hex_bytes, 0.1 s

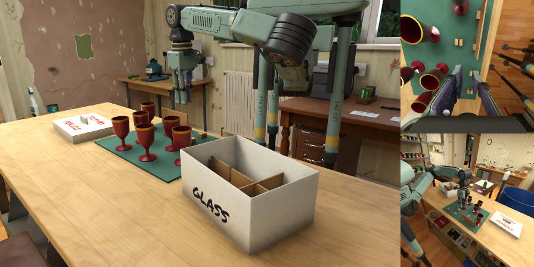R -56 205 922, 0 100 0, 65 0 76, 21. Base. Camera 1208, -1 34 94, 100 3 0

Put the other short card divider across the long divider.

8C98548037FB802838D2C800800800
